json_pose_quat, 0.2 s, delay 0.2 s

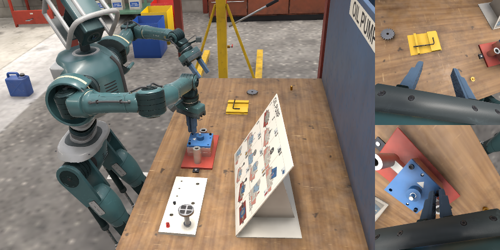R 412 -3 943, 0 0 -100, -87 50 0, 9. L 409 347 1033, 58 -27 -77, -43 -91 0, 59. Base. Camera 680 -1291 1743, -19 84 -51, 98 17 -8
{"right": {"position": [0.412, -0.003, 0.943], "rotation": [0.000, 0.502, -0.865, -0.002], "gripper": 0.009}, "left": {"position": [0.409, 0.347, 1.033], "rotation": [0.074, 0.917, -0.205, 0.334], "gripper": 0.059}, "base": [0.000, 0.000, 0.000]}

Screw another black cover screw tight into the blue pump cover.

{"right": {"position": [0.412, -0.003, 0.936], "gripper": 0.000}}
